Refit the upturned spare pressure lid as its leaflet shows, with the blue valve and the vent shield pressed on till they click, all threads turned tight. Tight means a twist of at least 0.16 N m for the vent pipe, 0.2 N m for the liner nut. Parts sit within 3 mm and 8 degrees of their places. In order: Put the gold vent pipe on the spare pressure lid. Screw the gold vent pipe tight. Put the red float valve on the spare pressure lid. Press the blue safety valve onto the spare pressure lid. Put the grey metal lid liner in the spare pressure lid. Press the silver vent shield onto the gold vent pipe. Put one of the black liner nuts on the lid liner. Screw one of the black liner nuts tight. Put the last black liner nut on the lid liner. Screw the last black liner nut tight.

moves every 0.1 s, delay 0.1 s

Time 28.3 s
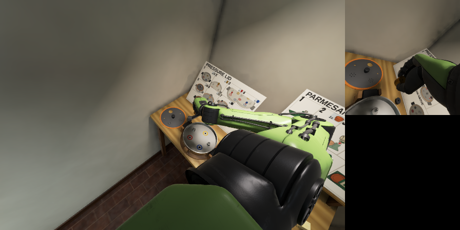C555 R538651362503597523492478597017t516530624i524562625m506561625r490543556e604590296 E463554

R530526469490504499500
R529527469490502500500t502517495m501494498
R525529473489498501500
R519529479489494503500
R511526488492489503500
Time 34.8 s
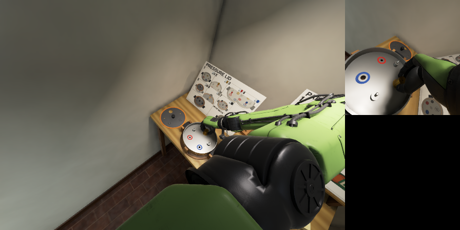C555 R554676345500600500431500572020t515527625i524562626m506562627r490540566e609572300 E463554

Rt501514496i499497498m500495497r500501498
R500500500500503500500t501515496i499496498m500494497r500500497
R499501501499519499500t501513497r500500497
R500500501499538499500t501512497i499495499r500500497
R500499500501547500500t501513497r500500497
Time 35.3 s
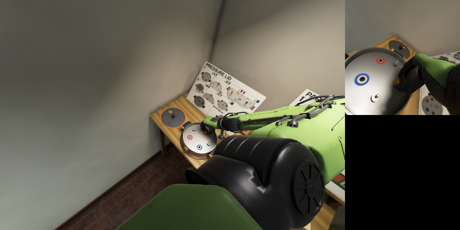C555 R554676345500600499439501580017t515529624i524561625m506561625r490540563e609573298 E463554

R501500500503549501500t502515496i499494498m499493498r500500497
R501500500503549500500t502516495m499492497r500501497
R500500500501549500500t502517495i499493498r500501497
R500500501499549500500
R500500501498549500500r500501498
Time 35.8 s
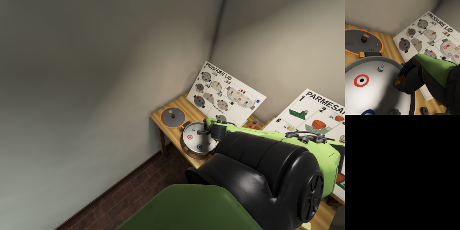C555 R554676345500600502523498597017t515530624i524562625m506561625r490541558e605598281 E463554

R500500501498549500500
R501499501499548500500
R501499501500548499500
R501500500501545498500
R500500500501529498500
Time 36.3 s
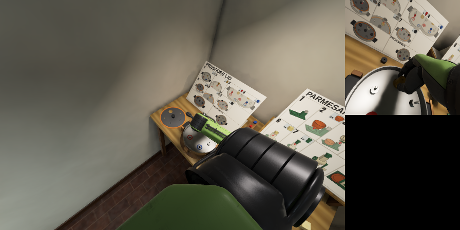C555 R554676345500600500590500543016t514531624i524562625m506562625r490542556e583620281 E463554

Rt502515496i498491497m500491497r500501500
hold
hold
Rt501508498i499496499m500495498
R502499500500496500500t500501500i501500500m500501500r500499500
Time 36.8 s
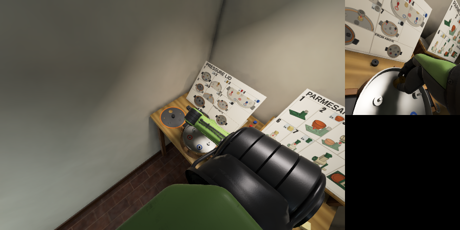C555 R554676345502600501598498519016t515530624i524562625m506562626r490543556e577624284 E463554

R502499500499480501500t500499500i500502500m500502500
R502500501499462501500t500498500i500503500m500503500
R502500501499453501500t499497500i500504500m500504500
R501500500500450500500t499495500i500506500m500505500r500499502
R499500499501450500500r500499505
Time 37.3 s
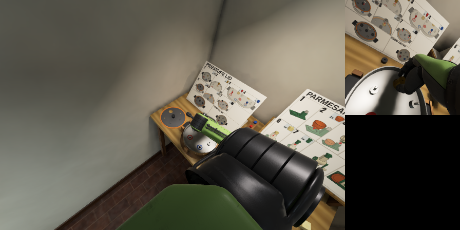C555 R555676345501600500580500560024t515526625i525565626m506566626r490542556e588617280 E463554

R499500499502450500500i499502500r500499505
R500500500501450500500t501500500r500499506
R500500500500450500500r500499505
R500500500497450500500
R499500500496450500500r500500502
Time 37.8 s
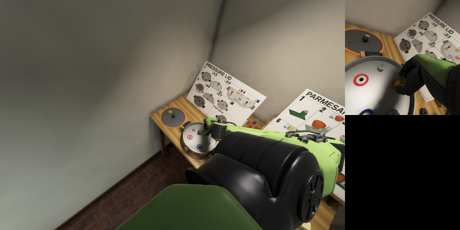C555 R554676345501600502503498600031t515524625i524569626m506570626r490540564e608591285 E463554

R499501500497450500500
R500499500499453501500
R501498499500471501500
R501499499500489500500
hold
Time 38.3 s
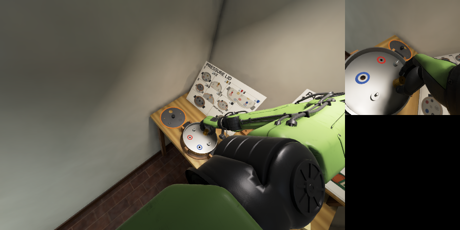C555 R554676345500600499430501572031t515524625i524569626m506570626r490540566e608571300 E463554

hold
hold
hold
Rt500506500i500494500m501494500
hold
Rt500506499i500494499m500494499
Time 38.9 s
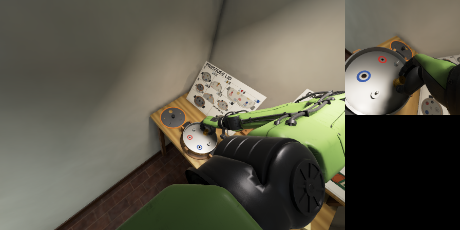C555 R554676345501600499429501571025t515527625i524566626m506566626r490540566e608571301 E463554

Rt500505499i500493499m500496499
Rt500501500i500498500m500498499
Rt500506498i499497499m500496498r500500499
Rt501512496i499494498m499493497r500500497
Rt501516495i499492497m499492497
R499501501500511500500r500500497
R499501501500530500500m500492497r500500497
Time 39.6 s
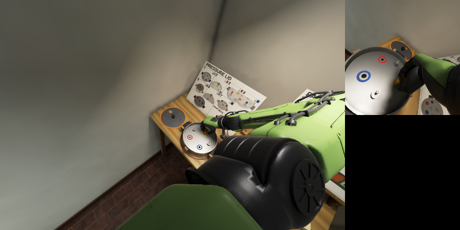C555 R554676345501600499429501571017t515531624i524563625m506563625r490540564e608571301 E463554

R499500501501544500500i498493498
R500500500502549501500m500494498r500500497
R500501500503550501500
R500501501502549500500r500501497
R500500501500549499500
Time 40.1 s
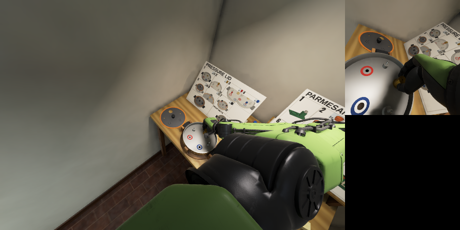C555 R554676345499600502495498600017t515530624i524562625m506562625r490540559e609588286 E463554

R501500502499549500500
R501500502498549501500t502515496m500493497r500501499
R502500501498549500500
R502500501499549500500
R502500501500549498500r500501499
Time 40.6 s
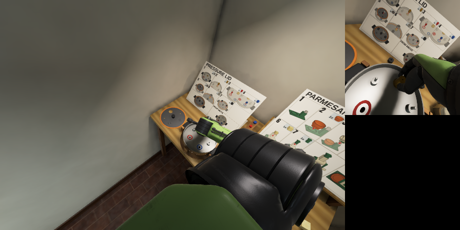C555 R554676345499600500575500566017t514531624i524562625m506563625r490542557e590616279 E463554

R501500500501539498500
R501500500500520498500
R502500500500505499500
hold
hold
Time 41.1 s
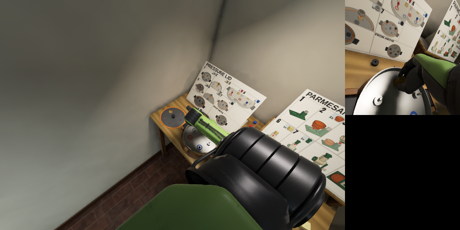C555 R554676345502600501598498519017t514531624i524563625m506563625r490543556e577624284 E463554

Rt501507498i499496499m500496499
R502500500500497500500t499500500i500500501m500501500
R502500501499480501500t500499500i500502500m500502500
R502500501499462502500t500498500i500503500m500503500
R501500500500453501500t500497500i500504500m500504500
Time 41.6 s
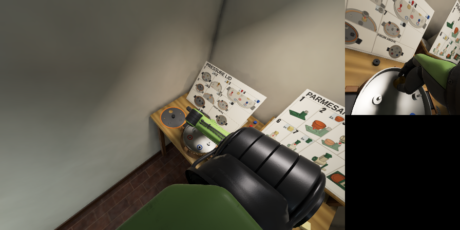C555 R555676345501600500595499530020t514529624i524564626m506564626r490543556e580622282 E463554

R500500499500451500500t499497500i500505500m500504500r500499502
R499500499501451499500t500497500m500503500r500499505
R499500500502450499500r500499505
R499501500502450500500t500499500r500499506
R499500499500450501500r500499505
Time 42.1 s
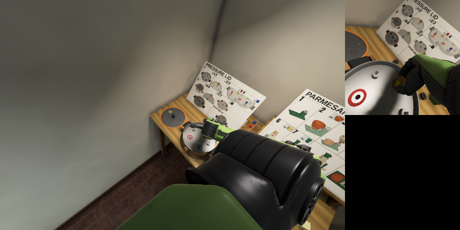C555 R555676345502600502539498592030t515524625i524569626m506569626r490542560e601604279 E463554

R499500499498451501500r500499504
R498500500497450500500
R497500500498450500500
R499499499499454501500
R500498499500471501500
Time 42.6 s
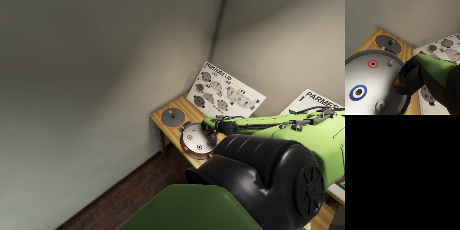C555 R554677345501600500452500588031t515524625i524570626m506569626r490540566e609576295 E463554

hold
hold
R501500500500500500500
hold
R500500500
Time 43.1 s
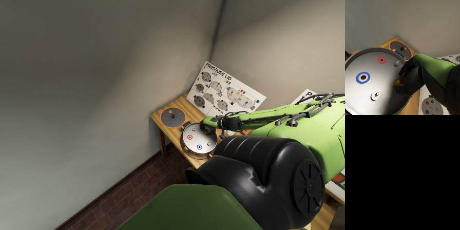C555 R554676345500600500431500572031t515524625i524570626m506569626r490540566e609572300 E463554

hold
hold
hold
R499500499
hold
hold
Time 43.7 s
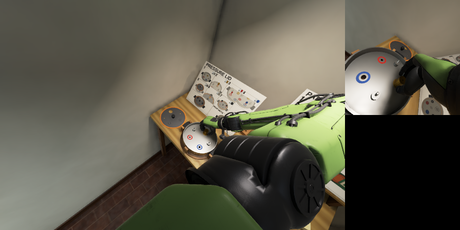C555 R554676345500600500431500572031t515524625i524570626m506569626r490540566e609572300 E463554

hold
Rt500506500i500494500m500494500
hold
Rt500506500i500494500m500494500
Rt500505500i500494500m500494500
Rt500500499i500494500m500499500
Rt500504499i500498499m500497499
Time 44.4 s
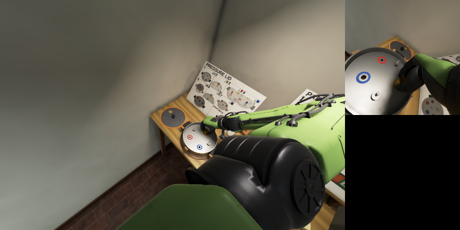C555 R554676345500600500431500572019t515529625i524563626m506563626r490540566e609572300 E463554

R500500500t501511497i499496498m500495497r500500499
Rt501514497i499495498m500494497r500500497
R499500500500510500500
R499501501500529499500m500494498r500500497
R500500501500544500500t502513496r500500497
R501500500502549501500t502515495i499494498m499493497
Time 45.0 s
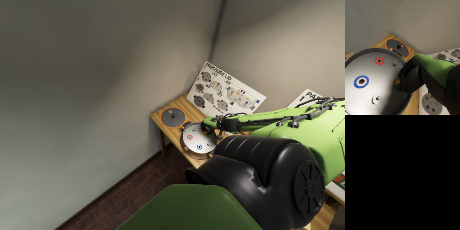C555 R554676345500600500445500584017t514529625i524561625m506562625r490540562e609575297 E463554

R500501500503549501500t502516495i498493498m499492497r500500497
R500500501502549500500t502517495i498492497
R500500501500549500500m500492497r500501497
R500500501498549500500
R501500501498549500500
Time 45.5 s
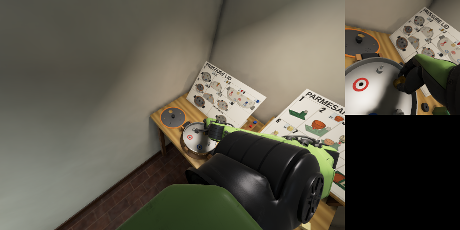C555 R554677345500600502532498595017t515530624i524561625m506562626r490541558e603602279 E463554

R501500501498549500500t503516495r500501499
R502499500499548500500
R501499500501548498500
R501500500501538498500
R500500500500519498500
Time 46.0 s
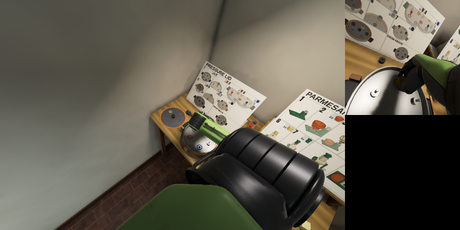C555 R554676345500600501594500535017t515531624i524562625m506563626r490542556e581622282 E463554

R501499499
hold
hold
hold
Rt501508498i499495499m500495498
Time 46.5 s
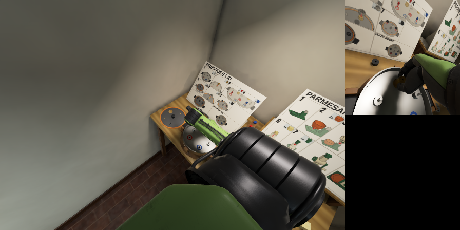C555 R554676345501600500598499519017t515531624i524562625m506563626r490542556e576624284 E463554

R501500500500497500500t500501500i500500501m500500501
R502500501500480501500t500499500i500502500m500502500
R501500501499462502500t500498500i500503500m500503500
R501500500500453501500t500497499i500504499m500504499
R500500499500451500500t499496500i500506500m500505500r500499502
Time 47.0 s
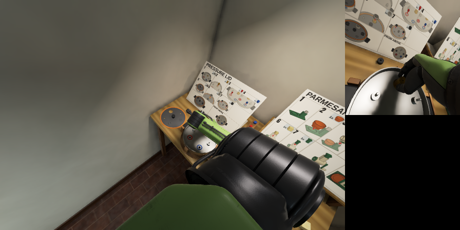C555 R555676345500600500593500537021t516528625i524563626m506564626r490542556e584620281 E463554

R499500499501450499500t499497500m500504500r500499505
R498500499502451499500m500502500r500498506
R499501499502451500500t499500500r500499506
R499500499500450501500t500501500r500500504
R499500500498450501500r500500503
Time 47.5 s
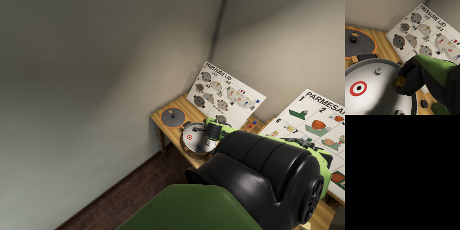C555 R554676345501600502522498598031t515523624i524569626m506570626r490540563e604599280 E463554

R499500500497451500500
R498500500498451500500
R499499499500454500500
R500499499501471501500
R501499499500489501500
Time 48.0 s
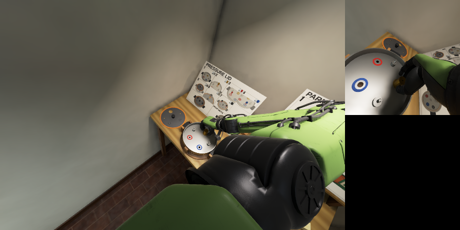C555 R554676345501600500438500579030t515524624i524570626m506570626r490540566e609574298 E463554

hold
hold
Rt500504500i500495500m500495500
Rt500505500i500494500m500494500
Rt500505500i500494500m500494500
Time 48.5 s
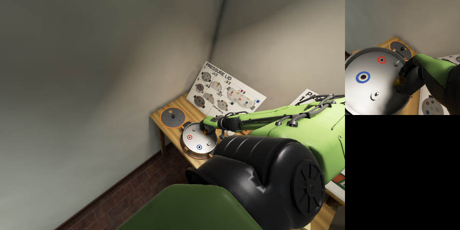C555 R554676345500600500431499572028t515525624i524568626m506568626r490540566e609572299 E463554

Rt500505500i500494500m500494500
Rt500499500i500494500m500494500
Rt500503499i499497499m500498499
Rt501510497i499496498m500496497r500500499
Rt502517495i498494497m500494496r500500497
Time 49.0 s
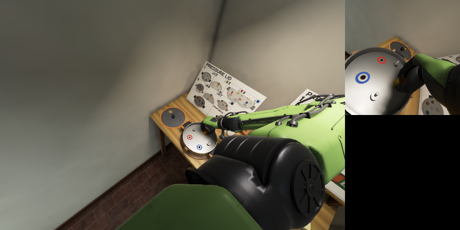C555 R554676345500600500431499572019t515527625i524561626m506562626r490540566e609572299 E463554

R500500500500503500500t502518495i499493498m500493497
R499501501500520500500t501516495i498492497r500500497
R499500501500538500500m499492497r500500497
R500500500501547500500m499493497
R501500500502549501500i499493498r500500497
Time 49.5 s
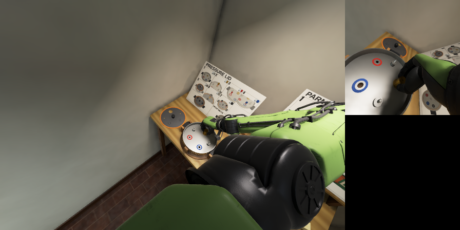C555 R554677345500600500453500588017t514529624i524561625m506562625r490540561e610577295 E463554

R501500500502549500500
R500500501501549499500r500501497
R500500501499549500500
R500500501498549501500
R501500501498549501500t503515496m500492497r500501499
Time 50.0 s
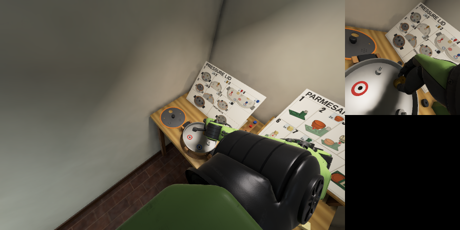C555 R554677345500600502540498592017t514530624i524561625m506562625r490541557e600605279 E463554

R501500501499549500500
R501499500500548499500
R501499500500545498500r500501499
R500500500500529498500
hold
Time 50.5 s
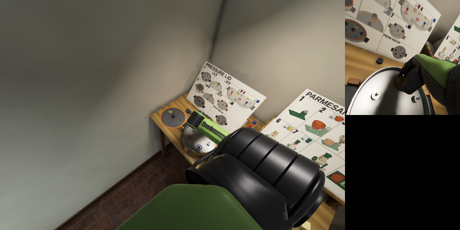C555 R554677345500600501596500528017t514531624i524562625m506563625r490542556e579623282 E463554

hold
Rt502511497i499493498m500493497
R502499500500496500500t500504499i500498499m500498499
R502499501499480501500t500499500i500501500m500501500
R501500501499463502500t500499500i500502500m500503500
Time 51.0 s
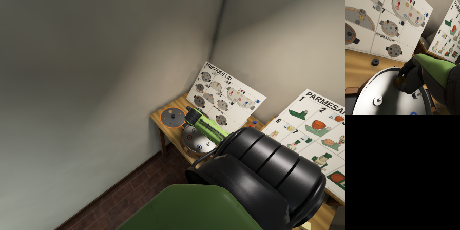C555 R554677345501600501598499521018t515530624i524562625m506563625r490543555e577623283 E463554

R501500500500453501500t500498500i500504500m500504500
R501500499501451500500t499497500i500505500m500504500
R499500499501451499500t499496500i500505500m500504500r500498505
R498501500502451499500t500496500i499503500r500499505
R499501500502450500500t500499500r500499505
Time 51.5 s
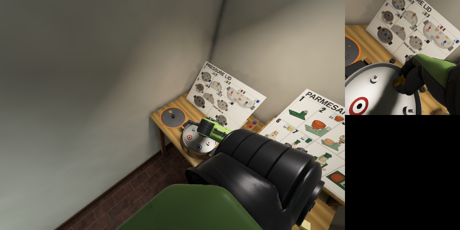C555 R554676345501600501554499584028t515525624i524568625m506568625r490542557e596610278 E463554

R500500499501450501500r500499506
R500499499499451500500
R500500500497451500500
R499500500498450500500r500500501
R499499500500454500500r500500501
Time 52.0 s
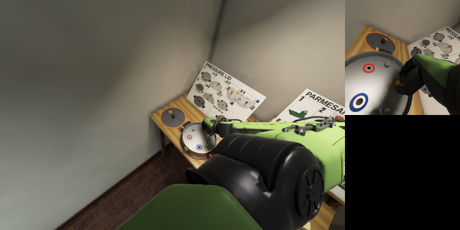C555 R554677345500600501468499595030t515524624i523569625m506569625r490540565e609581291 E463554

R500499500501472501500
R501499499500490501500
hold
R501499500500500500500
hold
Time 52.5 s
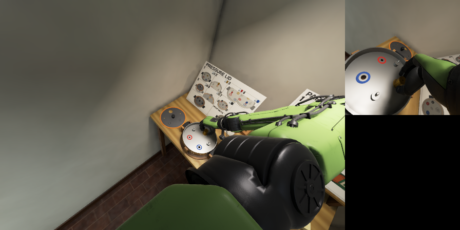C555 R554676345499600501431499572030t515524624i523569625m506569625r490540566e609572299 E463554

hold
hold
hold
Rt500505500i500495500m500495500
R499500500
Rt500505500i500495500m500495500
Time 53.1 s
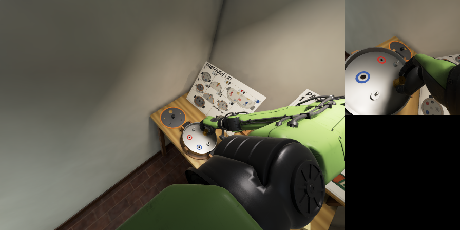C555 R554676345499600501431499572025t515526624i523566626m506567625r490540566e609573299 E463554

Rt500505500i500495500m500495500
Rt500499500i500495500m500495500
Rt500501500i500499500m500499500
Rt501508498i500497499m500498499r500500499
Rt502515496i499495498m500495497r500500497
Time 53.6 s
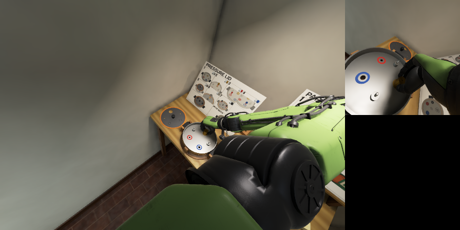C555 R554676345499600501431499572020t515528625i524562626m506562626r490540566e609573299 E463554

Rt502518494i499493497m500493496
Rm500493497r500500497
R499501500499510499500t501516495i499491497m500492497r500500497
R499501501499529499500r500500497
R499501501500544500500i498492498r500500497
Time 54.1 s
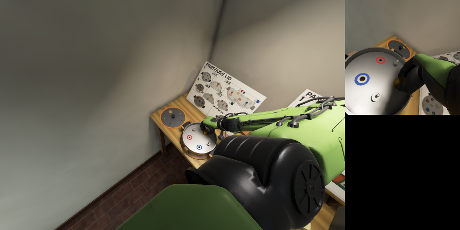C555 R554676345500600500439500579017t514530624i524561625m507562625r490540561e609573298 E463554

R500500500502549501500
R501501500502550501500t504517495r500501497
R500501500501549500500
R500501501499549499500
R500501501498549500500m499493497r500501499
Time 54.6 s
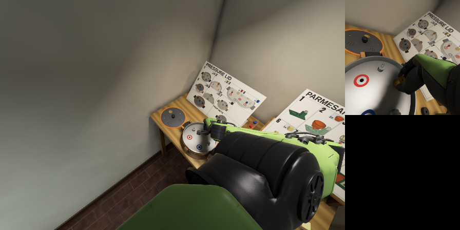C555 R554676345500600502522498597017t515530624i524562625m507562625r490541557e606595282 E463554

R500500501498550501500
R501500501498549501500
R501501501499549500500
R501500500500549499500
R500500500501538498500
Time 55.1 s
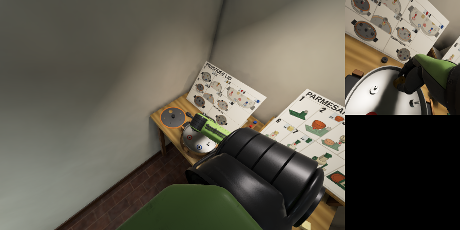C555 R554676345499600500586501551017t515530624i524562625m506562625r490542556e585619280 E463554

R500501500500519498500
hold
R501500500500501500500
hold
hold
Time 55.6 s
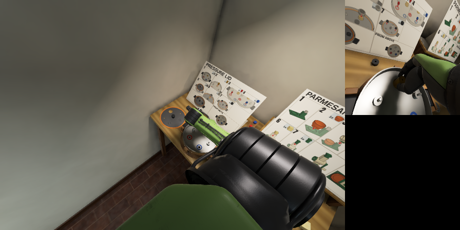C555 R554676345501600500598499519017t515530624i524562625m506562625r490542556e576624284 E463554

Rt501508498i499496499m500496499
R501500500500496500500t501500500i500500501m500499500
R501500501499480502500t500499500i500502500m500501500
R501501501499463502500t500498500i500503500m500503500
R500500500500454501500t500497500i500504500m500504500
R500500499500451500500t499496500i500506500m500505500r500499502
